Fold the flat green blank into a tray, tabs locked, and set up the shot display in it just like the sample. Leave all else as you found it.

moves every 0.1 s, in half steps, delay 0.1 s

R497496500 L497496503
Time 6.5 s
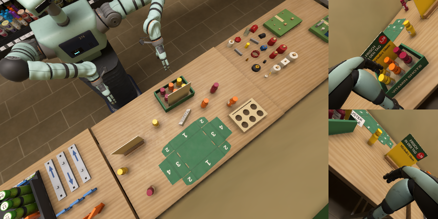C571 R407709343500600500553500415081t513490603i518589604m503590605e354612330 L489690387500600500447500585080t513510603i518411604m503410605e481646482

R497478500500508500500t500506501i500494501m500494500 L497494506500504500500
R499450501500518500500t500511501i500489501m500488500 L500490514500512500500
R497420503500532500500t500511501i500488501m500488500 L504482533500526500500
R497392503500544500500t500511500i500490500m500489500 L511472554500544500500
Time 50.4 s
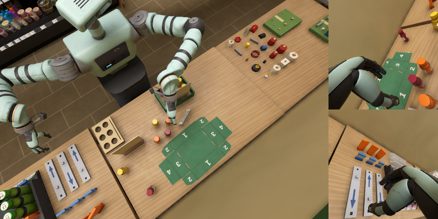C571 R352674268501600500502500400045t513510605i518568606m503568605e297646341 L504678299500600499476501597052t512493605i518429605m503429605e530632390

L609568476499454499500
L598584479500454497500
L591594480500456497500
L586592482499458499500
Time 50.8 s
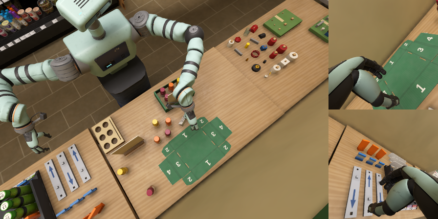C571 R352674268501600500501500400045t513510605i518568606m503568605e297646341 L527693294500600500444500583052t512493605i518429605m503429605e530639387

L571578486499466499500
L551556492499476499500
L527530499499486499500
hold
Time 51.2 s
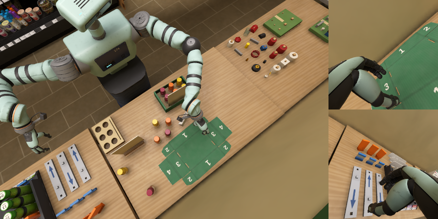C571 R352674268501600500502500400045t513510605i518568606m503568605e297646341 L540708290500600500427500569052t512493605i518429605m503429605e527649381

hold
hold
hold
hold
L501500501
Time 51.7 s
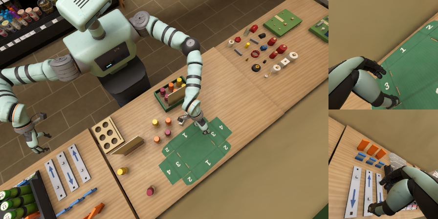C571 R352674268501600500501500400045t513510605i518568606m503568605e297646341 L541709290500600499427501568052t512493605i518429605m503429605e527650380

hold
hold
hold
B500503498
B500511492
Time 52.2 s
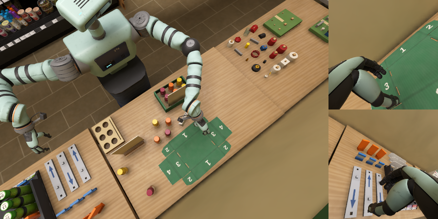C571 R352674268501600500501500400045t513510605i518568606m503568605e297646341 L541709290500600499427501568052t512493605i518429605m503429605e527650380

B499523483
B499535474
B499546467
B499554462
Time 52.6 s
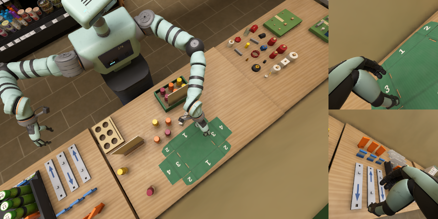C571 R352674278501600500495500400045t513510605i518568606m503568605e301645352 L542709289500600499431501572052t512493605i518429605m503429605e533650380

B500559457
B500562454
B500563453
B500562455
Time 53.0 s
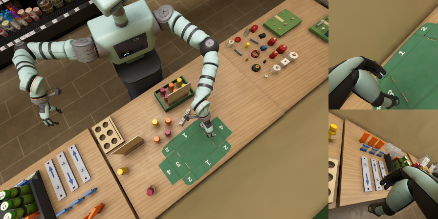C571 R358674302501600500482500402045t513510605i518568606m503568605e316645381 L548709287500600499441501581052t512493605i518429605m503429605e549651379

B500558458
B499552463
B499543468
B499532476
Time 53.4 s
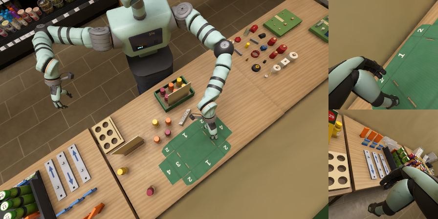C571 R367673323500600500470500405045t513510605i518568606m503568605e335646407 L553709285500600499452501588052t512493605i518429605m503429605e565651375

B500521485
B500509493
hold
hold
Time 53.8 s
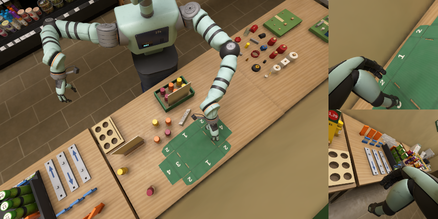C571 R369673329500600500466500406045t513510605i518568606m503568605e343646417 L554709283500600499455500589052t512493605i518429605m503429605e571651373

hold
hold
hold
hold
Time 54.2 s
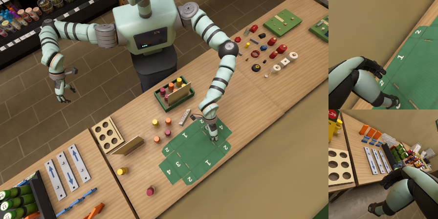C571 R368674329501600500466500406045t513510605i518568606m503568605e343646417 L553709283500600499455501589052t512493605i518429605m503429605e571650373

hold
hold
hold
L500510503t500502500i500498500m500498500
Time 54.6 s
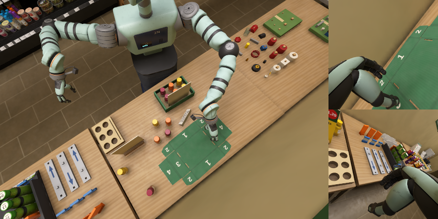C571 R368674329501600500466500406045t513510605i518568606m503568605e343646417 L553709283500600499455501589052t512493605i518429605m503429605e571650373

L500524503t500507500i500492500m500492500
L500536500t500513500i500487500m500487500
L497546500t500515499i500487500m500484500
L496550501
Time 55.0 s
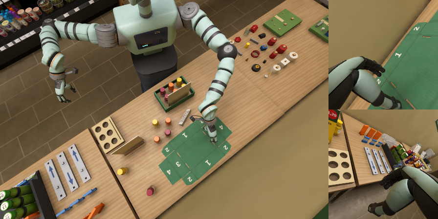C571 R368674329501600500466500406045t513510605i518568606m503568605e343646417 L553716283500600499455501589071t512503605i518418606m503419606e570653372

L499550501i500495499
L499550501
L499548501
L499540501
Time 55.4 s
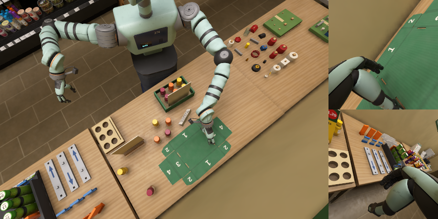C571 R368674329501600500466500406045t513510605i518568606m503568605e343646417 L552727283500600500455500589080t512510603i518411604m503410605e568661371

L499526501
L499512501
hold
hold
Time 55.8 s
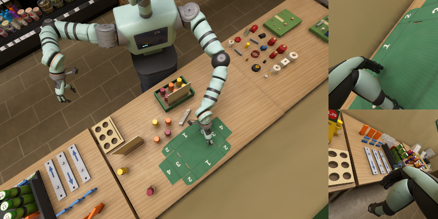C571 R368674329501600500466500406045t513510605i518568606m503568605e343646417 L551733282500600499455501589080t512510603i518411604m503410605e566665371

hold
hold
hold
L501494504
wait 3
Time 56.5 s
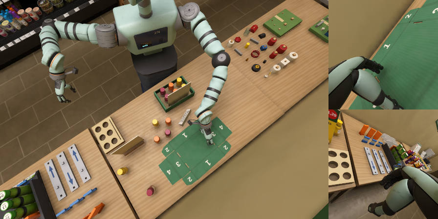C571 R368674329501600500466500406045t513510605i518568606m503568605e343646417 L552733283500600499455501589080t512510603i518411604m503410605e566665371

L500512503499502499500
L500526503496502499500
L503524503
L504514504
L510506513500498500500e504498501
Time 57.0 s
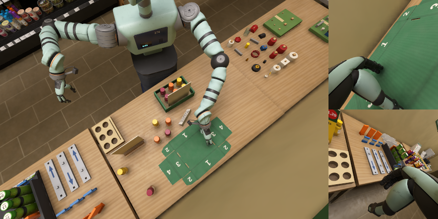C571 R368674329501600500466500406045t513510605i518568606m503568605e343646417 L552737282501600498456503590080t512510603i518411604m503411605e566667371

L521506521
L537506531t499501500
L551506543501498501500m499502500
L556506548
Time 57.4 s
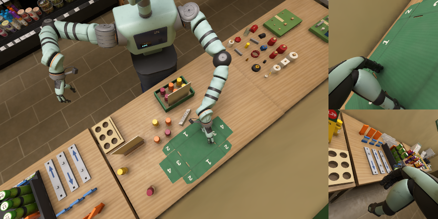C571 R368674329501600500466500406045t513510605i518568606m503568605e343645417 L555737286501600497455503589080t515511603i518411604m504409605e570666373

L556506548
L555506547t497499500m499503501
L555506547
L558506547t496498500m499504501e537488537
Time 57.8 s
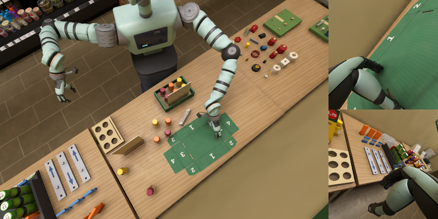C571 R368674329501600500466500406045t513510605i518568606m503568605e343645417 L567737295501600497454503589080t515512603i518411604m504409604e581664381

L558506547e534486537
L558506547m498504502
L558506547m498504502
L558508547503502500500t498497501m498505502
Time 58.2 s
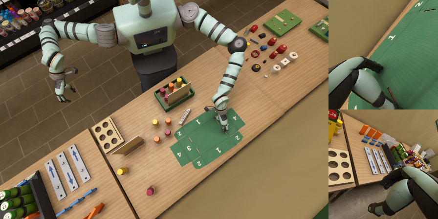C571 R368674329501600500466500406045t513510605i518568606m503568605e343645417 L579737304501600497455503589080t513512603i518411604m504409605e589661390

L558508547503504500500
L558508547501506501500
L558508547501506501500m498506501
L558508547503506500500t498497500
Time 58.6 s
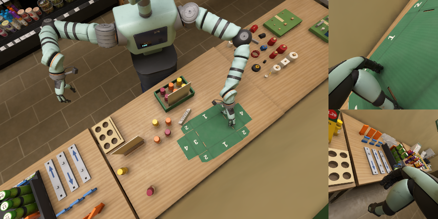C571 R368674329501600500466500406045t513510605i518568606m503568605e343645417 L590737313501600497458503591080t513511603i518411604m504409605e596659400

L558508547503506500500m498506501
L559508545501508501500t499496501e514484531
L555510544501508501500t499495501
L545510537503506500500t498494501m499506501
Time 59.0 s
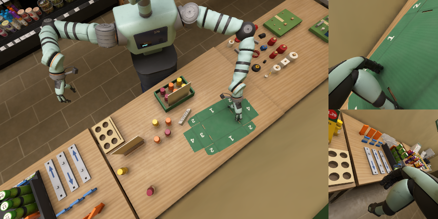C571 R368674329501600500466500406045t513510605i518568606m503568605e343645417 L602737322501600497463503593080t513511603i518411604m503409605e600656408

L534510526503506500500
L521510516t497493501m500507501
hold
Lt495495500m500508501
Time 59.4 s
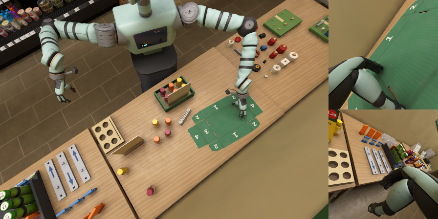C571 R368674329501600500466500406045t513510605i518568606m503568605e343645417 L608737327500600497467503594080t516509603i518411604m503409605e601654411

L506510506t494496500
Lt493496500
Lm499508502
Lt493496501
hold
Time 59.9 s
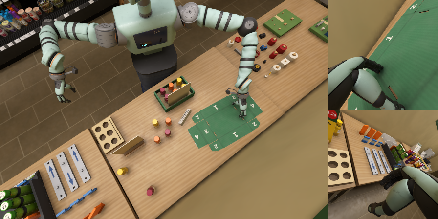C571 R368674329501600500466500406045t513510605i518568606m503568605e343645417 L609737327500600497467503594080t514509603i518411604m503410605e601653412

hold
Lt495496500
hold
Lm500508501
hold
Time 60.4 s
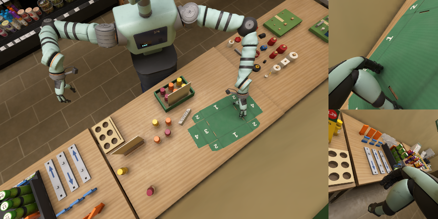C571 R368674329501600500466500406045t513510605i518568606m503568605e343645417 L609737327501600497467503594080t511508603i518411604m503410605e601654412

Lt497497500
hold
hold
Lt498497501
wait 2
Lm499507502
Lt499496500
Lt499497500
hold
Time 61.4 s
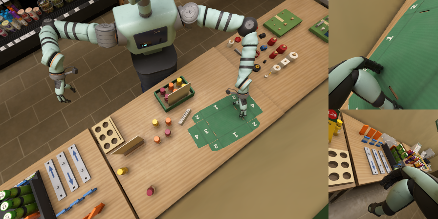C571 R368674329501600500466500406045t513510605i518568606m503568605e343645417 L609737327501600497467503594080t512508603i518411604m504410605e601654412

hold
Lt499498500m498508501
hold
hold
Lt500498500
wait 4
Lt501498501
hold
hold
Lm498507501
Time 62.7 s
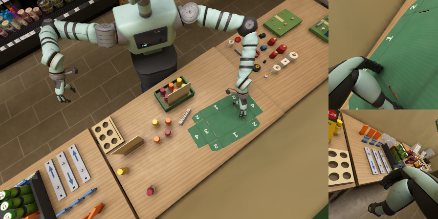C571 R368674329501600500466500406045t513510605i518568606m503568605e343645417 L609737327501600497467503594080t512509603i518411604m504411605e601654412

hold
hold
Lt502498500
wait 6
Lt502498501
Lt503498500
hold
hold
Lt503498501
hold
hold
hold
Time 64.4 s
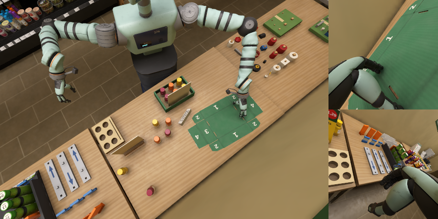C571 R368674329501600500466500406045t513510605i518568606m503568605e343645417 L609737327501600497467503594080t513509603i518411604m503411605e601653412

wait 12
Lt503498500
hold
Lm498507502
hold
hold
hold
hold
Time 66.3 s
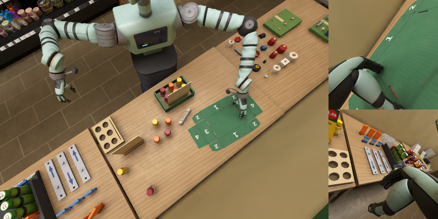C571 R368674329501600500466500406045t513510605i518568606m503568605e343645417 L609737327501600497467503594080t513508602i518411604m503410606e601653412

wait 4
Lm499507501
hold
hold
hold
L514510511
L528510520501502501500m498507501
L544512533501506501500
L556512540500510500500
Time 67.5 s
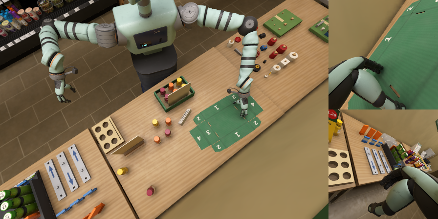C571 R368674329501600500466500406045t513510605i518568606m503568605e343645417 L611737328500600497468503595080t518508602i518411604m503411605e602653413

L564512544501512499500t496498501
L562512543501514499500t494498501
L559512543500516500500t493497501m500505501
L555512541501518501500t493497501m500504501
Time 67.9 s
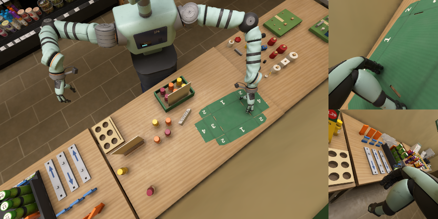C571 R368674329501600500466500406045t513510605i518568606m503568605e343645417 L623737336501600497477503597080t518509603i518411604m503412605e603652418

L551512540503518500500t493496500
L545512540500520500500t494497500m500504501
L538512538500524500500t495497500m499504501
L532512535500524500500
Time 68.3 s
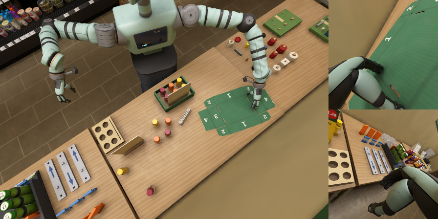C571 R368674329501600500466500406045t513510605i518568606m503568605e343645417 L633737343500600497490503599080t514508603i518411604m503411605e605660425

L527512535500524500500m500503501
L521512535500526500500t495498500e497538511
L513512533500528500500e496538510
L508514531500526500500e496532507
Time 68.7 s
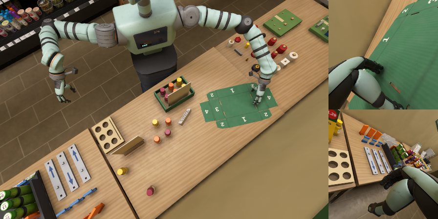C571 R368674329501600500466500406045t513510605i518568606m503568605e343645417 L639737350500600497509503600080t513506603i518411604m503411605e604666428

L503514525500520500500e497524506
L501514521499514501500t497500500m501503501e497518506
L501514516499508501500t498502500e497514506
Lt499503500
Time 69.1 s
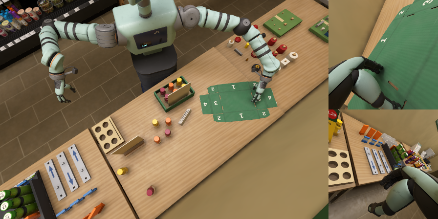C571 R368674329501600500466500406045t513510605i518568606m503568605e343645417 L639737354500600498523502597079t511503603i518411604m502411606e604670429

Lt500504499m502503500
Lt501504499
L503514506499502501500t502504499
Lt503504500
hold
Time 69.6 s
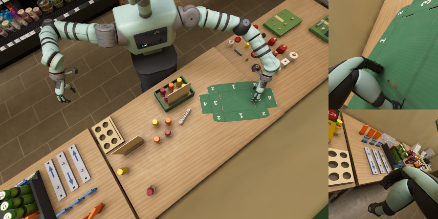C571 R368674329501600500466500406045t513510605i518568606m503568605e343645417 L639737355500600498524502597078t511502603i518411604m504411605e604670430

Lt503504500m500502500
hold
Lt504505499m500501500
hold
Lt505505500m499500501
Lt505505500
Lt506505500
hold
Lt507505499m499499500
hold
Lm498499500
Lt508505500m498499500
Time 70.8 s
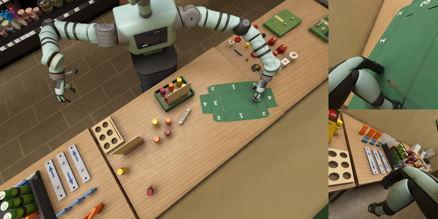C571 R368674329501600500466500406045t513510605i518568606m503568605e343645417 L640737355500600498524502597078t512501603i518411604m503411606e604670430

hold
Lm499499500
hold
Lt509505499
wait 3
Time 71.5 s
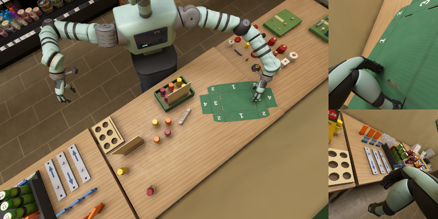C571 R368674329501600500466500406045t513510605i518568606m503568605e343645417 L640737355500600498524502597078t513501603i518411604m503411605e604670429

hold
Lt509505500m500499500
Lm501499499
hold
Lt509505499
hold
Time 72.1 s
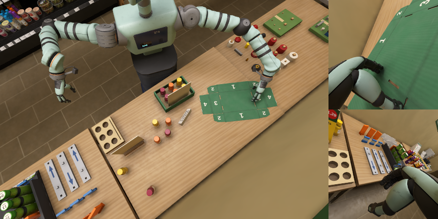C571 R368674329501600500466500406045t513510605i518568606m503568605e343645417 L640737355500600498524501597080t514503604i518411604m503410605e604670429

Lm500500501
Lt507503500m500501501
hold
Lt506503500
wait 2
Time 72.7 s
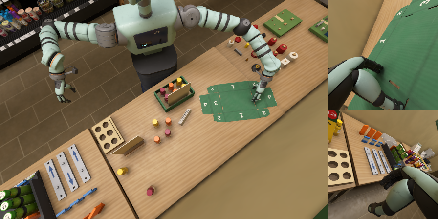C571 R368674329501600500466500406045t513510605i518568606m503568605e343645417 L640737355500600498524502597080t515504604i518411604m503410605e604670429

Lm499501500
Lt505503499
hold
hold
hold
Lt505503500
hold
Lt504502500m500501501
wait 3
Lt503503499
hold
Lm501501500
hold
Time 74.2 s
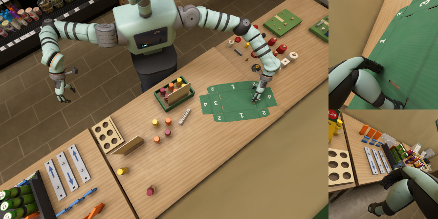C571 R368674329501600500466500406045t513510605i518568606m503568605e343645417 L640737355500600498524502597080t515504603i518411604m503410606e604670430

hold
hold
Lt502502500
Lm500502500
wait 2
Lt502502500
L500510506
L500502506m501502501
L492494500499496501500t501502500
L472486486499480501500e504482527
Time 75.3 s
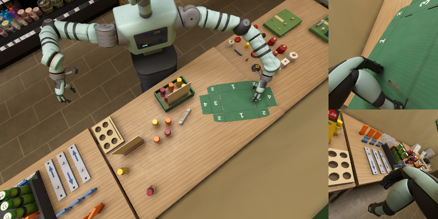C571 R368674329501600500466500406045t513510605i518568606m503568605e343645417 L640737355500600498524502597080t515504603i518411604m503411605e604670430

L448482473500464500500t498504500m500499500
L429486463501452499500t498504500
L424494460501452501500t498504500
L435502466500460503500
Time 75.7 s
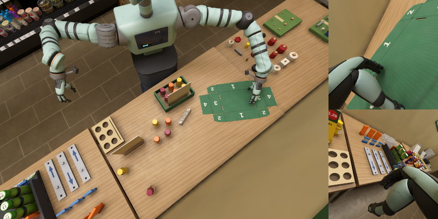C571 R369673329501600500466500406045t513510605i518568606m503568605e343646417 L630735350501600500500500600080t514509603i518411604m504411606e605661434

L458508477499472501500
L482512490499486501500
L496514499
L500512503500498500500
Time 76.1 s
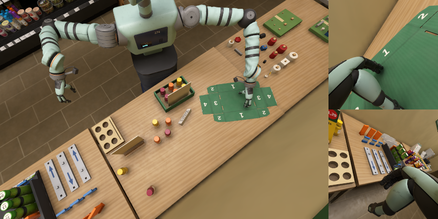C571 R368674329501600500466500406045t513510605i518568606m503568605e343645417 L620736344500600499478501598080t513511603i518411604m504411605e605658431

L501512504501502499500
L504512507503508500500
L507512513504516501500
L510512521504524501500
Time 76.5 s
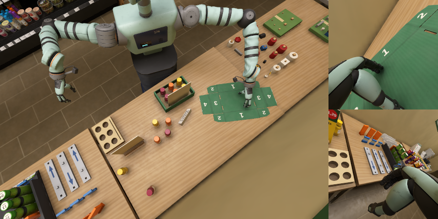C571 R368674329501600500466500406045t513510605i518568606m503568605e343645417 L620737344501600497480503598080t514511603i518411604m503410605e605658431

L508512528504530501500t497500500
L506510534503532500500m501505502
L500510537503532500500t495500500m501507502
L497510540503530500500m502507502
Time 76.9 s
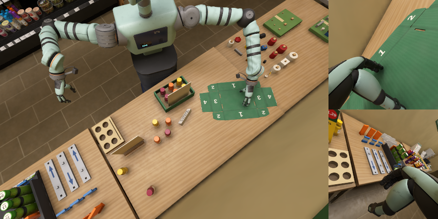C571 R368674329501600500466500406045t513510605i518568606m503568605e343645417 L621737349500600498500502600080t515510604i518411604m502406604e606659434

L491510540501530501500t495501499m502508502
L487510541501528501500m502509502
L484510541503524500500m502509502
L486512534503518500500t498502499
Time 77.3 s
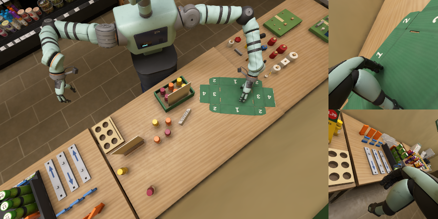C571 R368674329501600500466500406045t513510605i518568606m503568605e343645417 L619737356500600498520502598080t511510603i518411604m502408604e606660440

L490512524503512503500t499502499m503508502
L496512516504508501500t501502499m503509502
hold
L500512506504502501500m503509503
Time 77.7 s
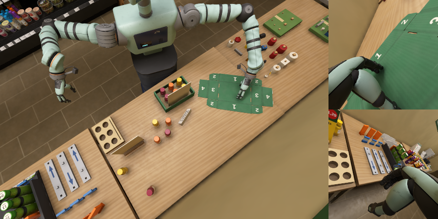C571 R368674329501600500466500406045t513510605i518568606m503568605e343645417 L617737360500600497529502596080t510510603i518411604m502409604e606659443

Lt501500500
Lt501499500m503509503
L500512508t502498500
Lm503510502
